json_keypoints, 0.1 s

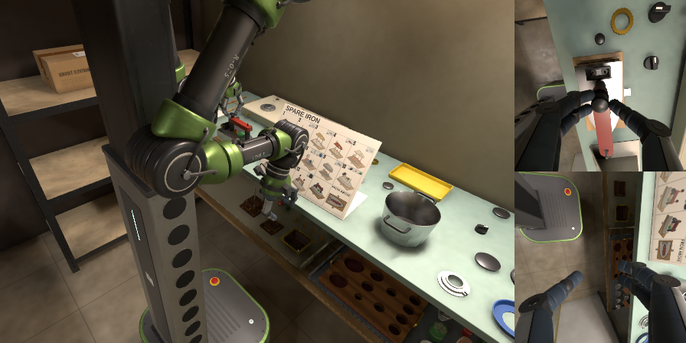R 161 -217 164, 31 1 -95, 95 4 31, 49, tips 0 -34 146, 12 32 147, -12 32 147. L 470 389 146, -1 0 -100, 98 -20 -1, 21, tips 0 21 145, 12 -16 147, -12 -18 147. Base. Camera -364 -641 775, 57 58 -59, 73 -68 4
{"right": {"points": [124.0, -218.2, 278.1, 128.0, -218.2, 153.3, 193.8, -215.6, 174.6], "thumb": [0.0, -33.9, 145.8], "index": [11.5, 32.4, 146.7], "middle": [-11.5, 32.4, 146.7]}, "left": {"points": [470.5, 388.8, 265.6, 489.4, 385.1, 145.5, 449.7, 393.4, 145.8], "thumb": [0.0, 20.5, 144.9], "index": [11.5, -16.4, 146.6], "middle": [-11.5, -17.9, 146.8]}, "base": [0.0, 0.0, 0.000]}

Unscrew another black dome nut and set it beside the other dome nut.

{"right": {"points": [124.2, -218.0, 278.1, 128.1, -218.1, 153.3, 194.2, -215.5, 174.7], "thumb": [0.0, -34.2, 145.9], "index": [11.5, 32.8, 146.7], "middle": [-11.5, 32.8, 146.7]}, "left": {"points": [470.9, 388.8, 266.2, 485.1, 374.0, 146.2, 456.6, 403.7, 146.2], "thumb": [0.0, 20.6, 144.7], "index": [11.5, -16.1, 146.4], "middle": [-11.5, -19.6, 146.9]}, "base": [0.0, -0.1, 0.000]}
